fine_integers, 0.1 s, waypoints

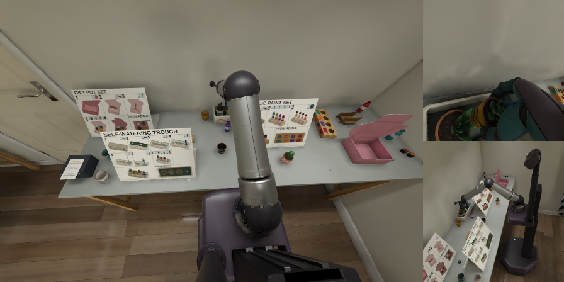R 722 -20 922, 0 1 -100, 71 -70 0, 46, tips 16 15 124, 24 76 125, 6 76 125, -10 43 55, -22 42 51. Base. Camera 14 150 1588, 54 -4 -84, -6 -100 0
72222,-2019,92190,-28947,-12057,-63,4564,1564,1533,12421,2411,7604,12509,584,7590,12523,-1000,4321,5542,-2185,4161,5093,0,0,0

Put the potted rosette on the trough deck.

72118,-2032,91798,-28950,-12052,-56,3166,1639,3703,12042,2288,6523,12318,577,6420,12228,-1031,4266,5553,-2130,4117,5142,-1,-32,0
